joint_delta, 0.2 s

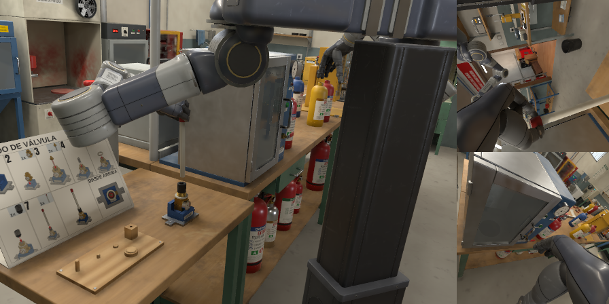R joints 62 78 -51 101 65 -98 25, 498 -318 454, 0 0 -100, 100 0 0, 96, tips 15 -12 123, 21 106 124, 4 106 125, -13 107 122, -28 104 102. L joints 81 67 -87 92 132 -80 -152, 433 219 332, 60 -62 -51, 71 70 0, 8, tips 17 -27 124, 16 -56 125, 7 -45 63, -10 -43 56, -22 -42 51. Torso joints 801. Base. Camera -598 495 596, 88 -36 -32, -36 -93 8

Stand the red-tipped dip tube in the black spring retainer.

R500499499501499501500500 L507490498498497502488492t501491498i502509497m500500500r500500500l500500500 B500500500
